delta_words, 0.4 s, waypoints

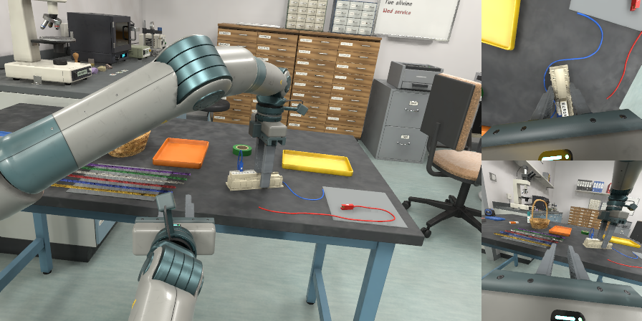R -97 359 659, -12 9 99, 99 0 12, 30. L 88 403 902, -1 100 0, 32 0 -95, 38. Camera 1241, 3 37 93, 100 -8 0

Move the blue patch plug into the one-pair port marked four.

R right 0 tipaway 0 L right 18 down 1 away 15 ccw 1 close 38
